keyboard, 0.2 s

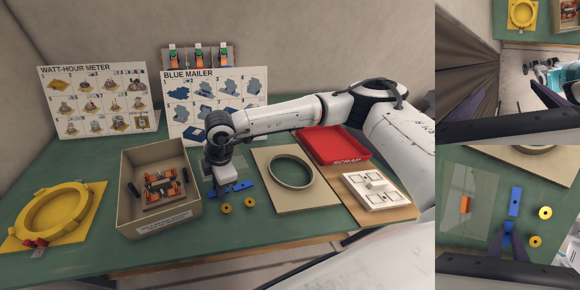R 4 472 274, 0 100 0, 35 0 -94, 21. L -499 73 -192, 0 100 0, 94 0 34, 128. Base. Head -20 44. Camera 485, 0 69 72, 100 0 0

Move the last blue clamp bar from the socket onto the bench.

R> z15
